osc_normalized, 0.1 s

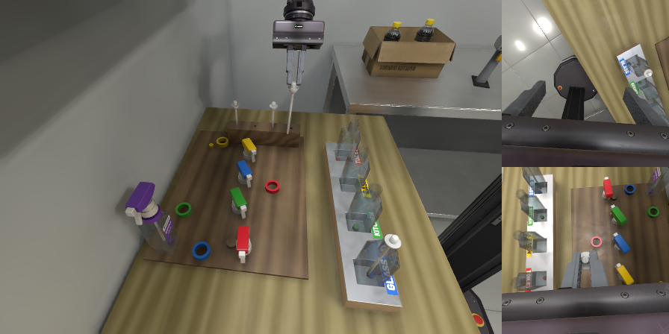R 244 -588 293, 46 34 -82, 59 -80 0, 11. L 441 -50 386, 0 0 -100, 0 -100 0, 110. Base. Camera 723 -285 562, -52 -49 -70, -67 74 -2

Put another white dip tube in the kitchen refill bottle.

[0.035, 0.140, 0.040, -0.010, 0.002, 0.077, 0.87, 0.001, -0.002, 0.000, 0.000, 0.000, 0.000, -1.00, 0.000, 0.000, 0.000]
